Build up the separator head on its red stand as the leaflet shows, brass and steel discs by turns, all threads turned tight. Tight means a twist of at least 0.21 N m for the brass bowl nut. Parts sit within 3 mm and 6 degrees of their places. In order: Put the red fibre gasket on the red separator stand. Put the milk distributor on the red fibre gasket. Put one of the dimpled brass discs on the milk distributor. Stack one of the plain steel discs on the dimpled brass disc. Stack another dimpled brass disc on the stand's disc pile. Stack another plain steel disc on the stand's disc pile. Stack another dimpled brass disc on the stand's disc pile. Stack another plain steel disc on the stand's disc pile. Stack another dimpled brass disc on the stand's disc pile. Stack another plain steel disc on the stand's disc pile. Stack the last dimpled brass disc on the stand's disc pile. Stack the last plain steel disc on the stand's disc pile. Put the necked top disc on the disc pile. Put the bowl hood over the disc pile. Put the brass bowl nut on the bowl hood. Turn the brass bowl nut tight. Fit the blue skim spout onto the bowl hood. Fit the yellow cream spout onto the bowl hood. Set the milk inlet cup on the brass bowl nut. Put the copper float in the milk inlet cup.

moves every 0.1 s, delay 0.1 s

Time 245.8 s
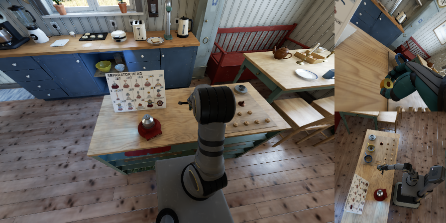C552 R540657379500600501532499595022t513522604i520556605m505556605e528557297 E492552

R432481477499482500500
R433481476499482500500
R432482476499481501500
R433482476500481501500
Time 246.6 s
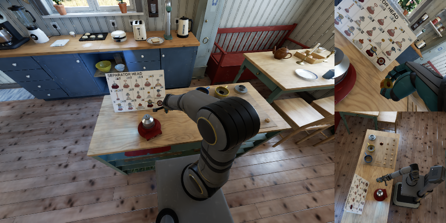C552 R496645364500600501491499600022t513522604i520556605m505556605e528551281 E492552

R434487478499482500500
R438490479500483501500
R450495483500486501500
R463500487500490501500
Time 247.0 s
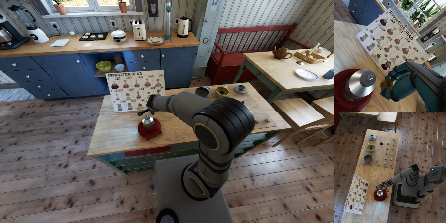C552 R475641356501600500472500596022t512522604i519556605m505557605e526552280 E492552

R480502493500494500500
R491501497
hold
hold
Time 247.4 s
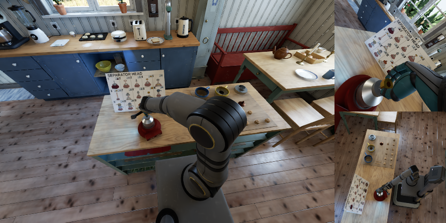C552 R468641354501600500465500594022t512522604i519556605m505557605e524552281 E492552

hold
hold
hold
R502500501
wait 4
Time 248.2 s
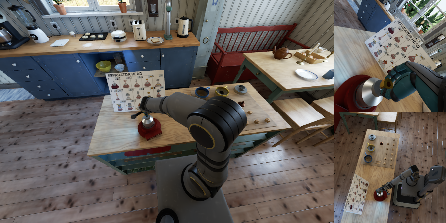C552 R468641354500600500465500594022t512522604i519556605m505557605e524552281 E492552

R501501501
R500502501499500501500
R500504501
R500505500
R501506500500500500500
R501507500
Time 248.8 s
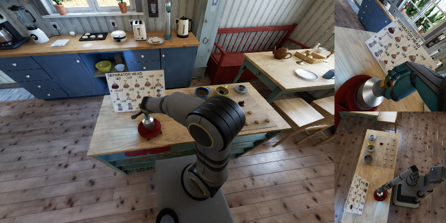C552 R468642354500600500465500594022t512522604i519556605m505557605e523552281 E492552

R501505500
hold
R501501501
hold
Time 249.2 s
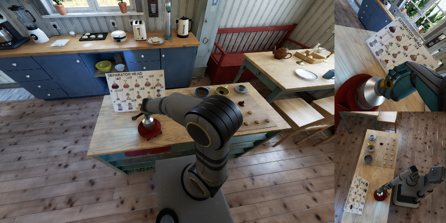C552 R468644354500600500465500594022t512522604i520556605m505556605e523553282 E492552

hold
R501500501500519500500
R501500501500538500500
R501500501500555500500
R501500501501562500500
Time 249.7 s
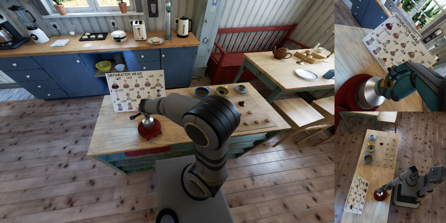C552 R468644354500600499480501598022t512522604i520556605m505556605e521553282 E492552

R501500501501564499500
R501500501500565499500
R501500500500565499500
R502500500500565500500
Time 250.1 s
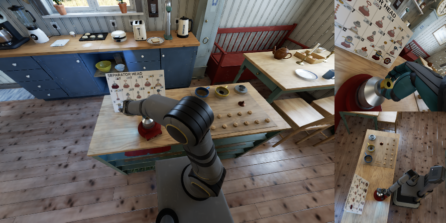C552 R468644354500600500547500588022t512522604i520556605m505556605e510558286 E492552

R502500500500564500500
R501500500500564500500
R501501500499564500500
R501501500499563500500t503519495
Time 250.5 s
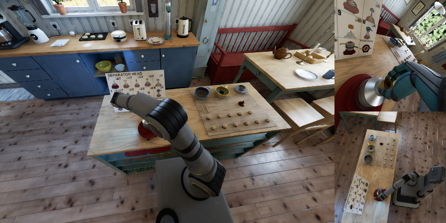C552 R468644354499600500594501535022t512522604i520556605m505556605e499567294 E492552

R501500499499555500500
R501500499499544499500
R500500500500527500500
R500501500500514500500
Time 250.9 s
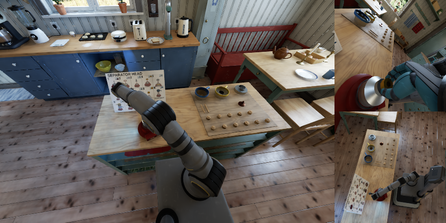C552 R468644354500600500596500471022t512522604i520556605m505556605e494578303 E492552

hold
hold
hold
Rt501515496i499492498m500492498
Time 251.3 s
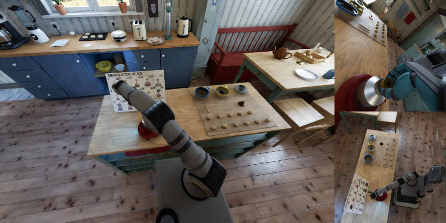C552 R468644354500600500591500459023t513521604i520557605m505557605e493581305 E492552

Rt500506498i500497499m500497499
Rt500499500i500501500m500501500
Rt500499500
R501500500t500498500i499502500m500501500
Rt500498500i499502500m500502500
Rt500496500i500503500m500504500
Rt500497500i500503500
Rt500497500i500502500m500502500
Rt500499500i501500500
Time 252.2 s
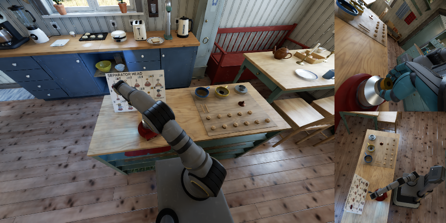C552 R468644354500600500592500460032t513517604i520562605m505562605e493580305 E492552

R501499500500498500500m501500500
R501500500500480500500
R501500500500459500500
R501499500500441500500i499500500
R501498500500433500500
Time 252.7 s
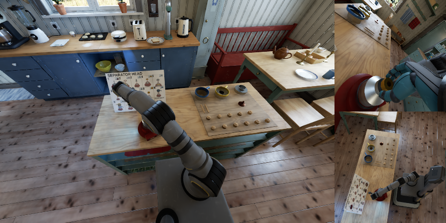C552 R468645354500600500597500475033t513516604i521562605m505562605e494578302 E492552

R501498500500430500500
R501499500500430500500
R500499500500430500500
R500499499500430500500
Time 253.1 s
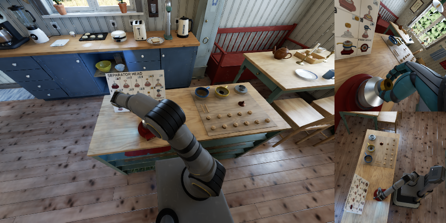C552 R468644354500600500588501548033t513516604i520562605m506562605e500565292 E492552

R501499500500430500500
R501499499500430501500
R501500499500431501500
R501500499500433501500
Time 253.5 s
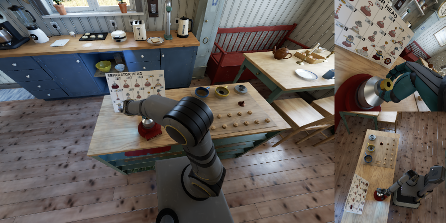C552 R468644354500600499528501596033t513516604i520562605m506562605e513556284 E492552

R501499500500441501500
R501498501500451501500
R501498503501460501500
R501499503501464501500
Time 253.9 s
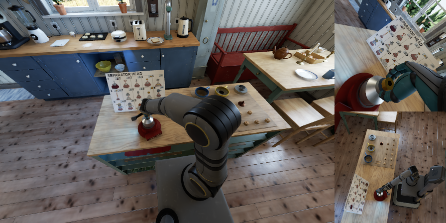C552 R468645353501600499460502592033t513516604i520562605m506562605e523553282 E492552

R501500503500464501500
R501499502500462501500e533507531
R500498502499460502500
R499497502499455502500
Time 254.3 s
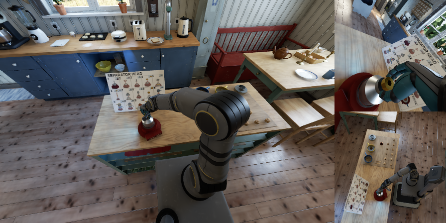C552 R468645354502600500427502568033t513516604i520562605m506562605e529553288 E492552

R499496502499446502500
R499497501499438502500
R501497502499432502500
R502499502499431502500
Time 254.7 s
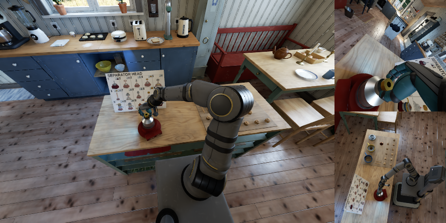C552 R468644354501600500402501519033t513516604i520562605m506562605e542560303 E492552

R502500501499430501500
R501501501500430500500
R501501500500430500500
R501501500500430499500
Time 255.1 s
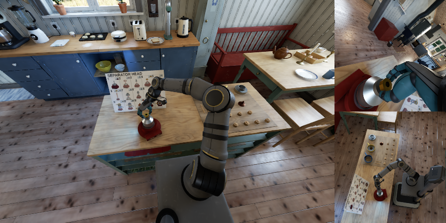C552 R467644354499600500417500445033t513516604i520562605m506562605e543576319 E492552

R502501500499430499500
R501501500500435499500
R501501500500445499500
R501500499500460499500
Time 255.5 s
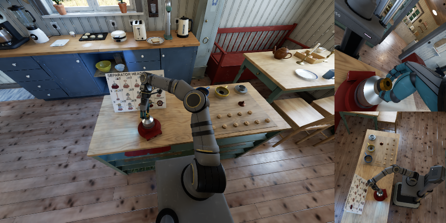C552 R468644354499600500479500402033t513516604i520562605m506562605e528589327 E492552

R501499499500477498500
hold
hold
hold
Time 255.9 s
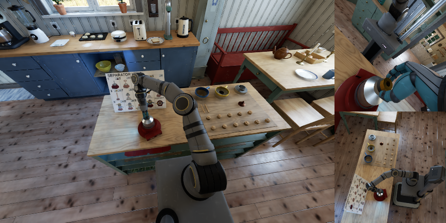C552 R468644354500600500514500401033t513516604i520562605m506562605e519592327 E492552

hold
Rt500505500i500496500m500494500
hold
Rt500505500i500496500m500494500
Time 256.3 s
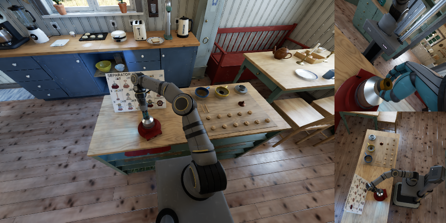C552 R468644354500600500514500401028t513518604i520560605m506559606e519592327 E492552

Rt500499500i500496500m500499499
Rt500501500i500501500m500498499
Rt501508498i500498499m500495498
Rt501516496i499494499m499492498
Rt502521494i499491498m499489496
R501500500500510500500
R501500500500530500500t501517495
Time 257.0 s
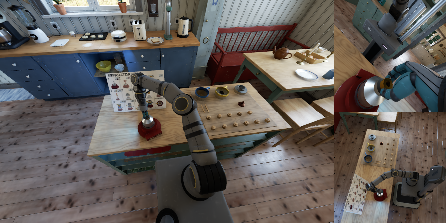C552 R468644354500600500514500401023t513521604i520557605m505557605e519592327 E492552

R501500500500550500500t500513496i499494498m500492497
R501499500500564501500
R500499500500569501500t501516496m500491497
R500499500500570501500t501518495i499493498m500490497
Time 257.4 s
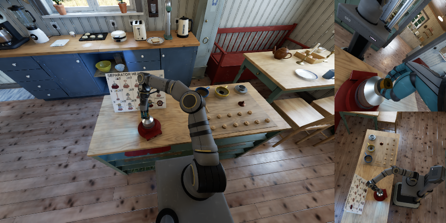C552 R468644354500600500481500402023t513521604i520556605m505557605e528587327 E492552

R500499500499571500500t502520494i499492498m500489496
R500499500499570501500
R500500501499570501500
R501500501500570501500m499490496
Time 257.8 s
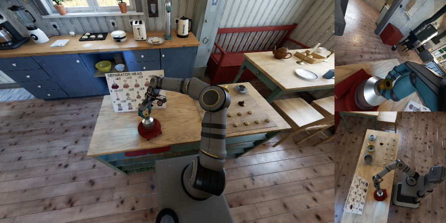C552 R468644354500600500412500452022t513521604i520556605m506556605e543574318 E492552

R501500500500570500500
R501501500500570499500
R501501500500565499500
R501500501501554500500
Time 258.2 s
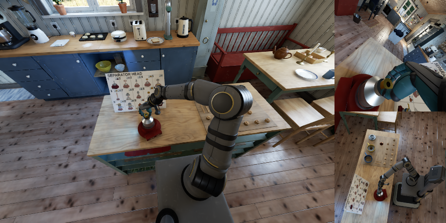C552 R468645354501600499404501527022t512521604i520556605m506556605e541559301 E492552

R501500501501544501500
R501500501501537501500
R501500500500535500500
R500499500500535499500
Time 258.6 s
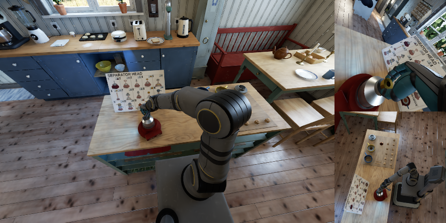C552 R468645354500600499430501571022t512521604i520556605m506557605e528553287 E492552

R501500500500536499500
R501499501501537499500
R501499501501544499500
R501499502501554498500
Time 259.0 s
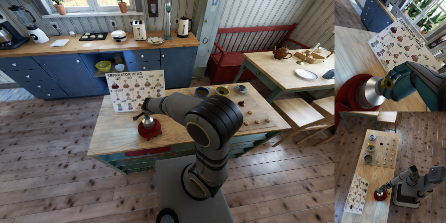C552 R468644353499600498467501594022t512522604i520557605m506557605e522553282 E492552

R500500502501563498500
R500500502501568498500e462518517
R500500501501570498500
R501500501501570499500
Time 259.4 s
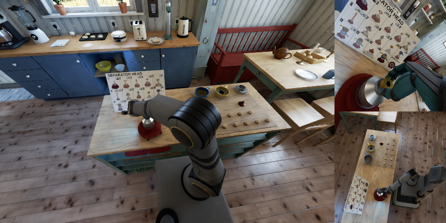C552 R468644354499600499530501595022t513522604i520556605m506557605e513556284 E492552

R501500501500570499500
R501500500500570499500
R501500500499570499500
R501500500499569499500
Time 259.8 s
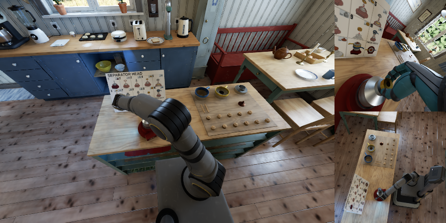C552 R468644354499600500589501546022t512522604i520556605m506557605e500565292 E492552

R501500500499562499500
R501500500499552499500
R501499500499536499500
hold
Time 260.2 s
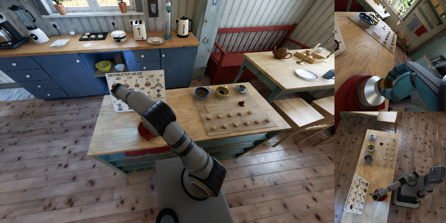C552 R468644354500600500599501483022t513522604i520556605m506557605e493577301 E492552

R501499500500508500500
Rt503514497i499495499m499492498
hold
hold
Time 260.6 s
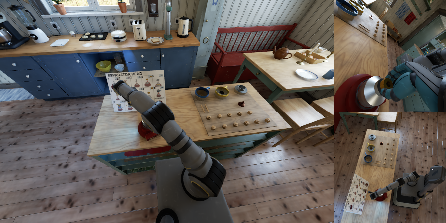C552 R468644354500600500592500460022t513522604i520556605m506557605e493581304 E492552

Rt501510498i500496499m500494498
Rt500503499i500499499m500498499
Rt499500500i500501500m500501500
Rt500499500i500501500m500502500
Rt500498500i500502500m500502500
Rt500498500i500502500m500502500
Rt500496500i500504500m500504500
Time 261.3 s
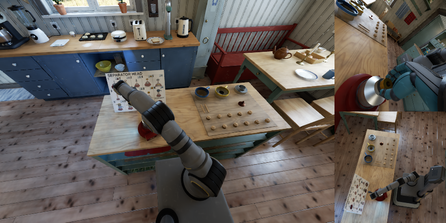C552 R468644354500600500592500460026t513519605i520558605m505559606e493581304 E492552

Ri500502500
Rt500498499
hold
R501500501500495500500t500501500i500501500
R501500501500476500500
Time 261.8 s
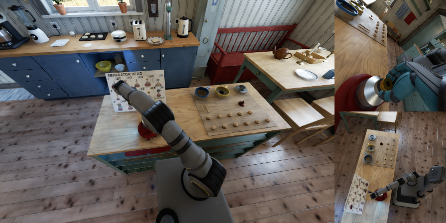C552 R468644354500600500592500460034t513516604i520561605m505563606e493581304 E492552

R501500500500455500500
R501499499500439500500
R501499499500432500500
R501499500500430500500
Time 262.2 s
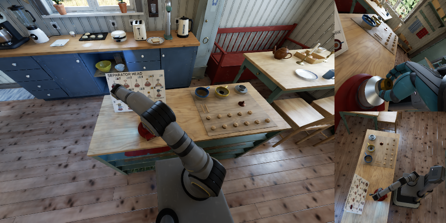C552 R468645354500600500600500496033t513517604i520562605m505563606e494574298 E492552

R501499500500430500500t499500500
R500499500500430500500
R500499500500430500500
R501499500500430500500
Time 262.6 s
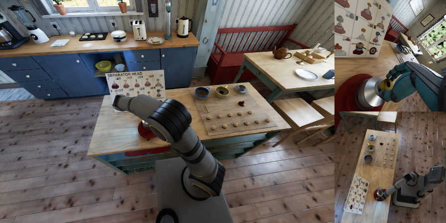C552 R468645354500600500574500567033t513517604i520562605m505563606e503562289 E492552

R501499499500430501500
R501499499500432501500
R501500499499434501500
R501500500500443501500
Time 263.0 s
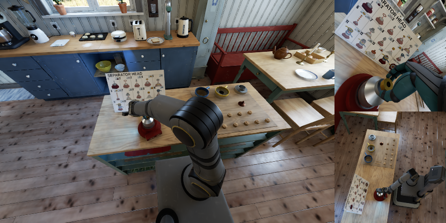C552 R468645354500600499505501600033t512517604i520562605m505563606e517554283 E492552

R502499502500453501500
R502498503501461502500
R501499503501465501500
R501499503500464501500
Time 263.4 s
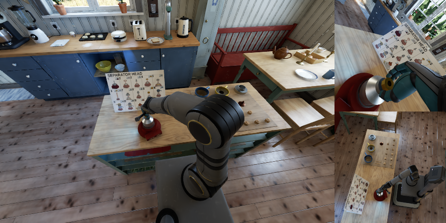C552 R468645353501600499448501586033t512517604i520562605m505563606e524553283 E492552

R500499502500462501500e533508532
R500498502499460502500
R499497502499453502500
R499496502499444502500
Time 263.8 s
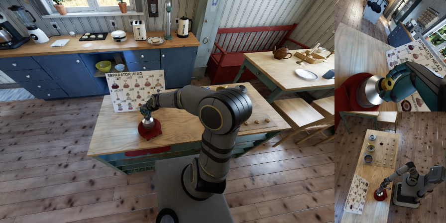C552 R468645354502600500418502558033t512517604i520562605m505563606e533554292 E492552

R500497502500436502500
R501498502500432502500
R502500501499430501500
R502501501499430500500
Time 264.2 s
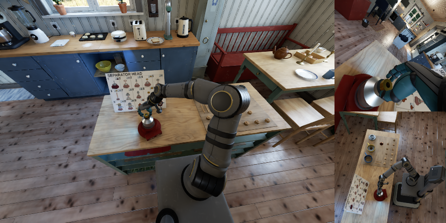C552 R467644354500600500400500496033t512517604i520562605m505563606e544564308 E492552

R501501501499430500500
R501501501500430500500
R501501500500430500500
R501501500500430499500
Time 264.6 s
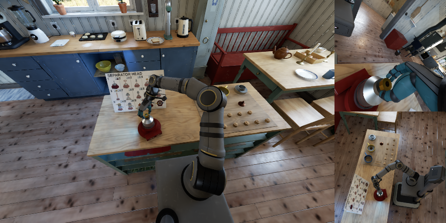C552 R468644354499600500432500427033t512517604i520562605m505563606e539580323 E492552

R501501499500437499500
R501501499500448498500
R501500499500464498500
hold
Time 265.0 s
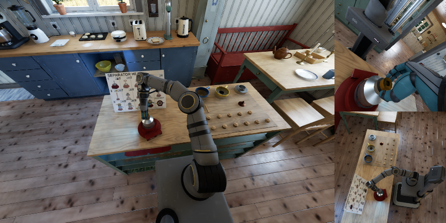C552 R468644354498600500490500400033t512517604i520562605m505563606e523590327 E492552

hold
hold
hold
Rt500503500i500498500m500495499
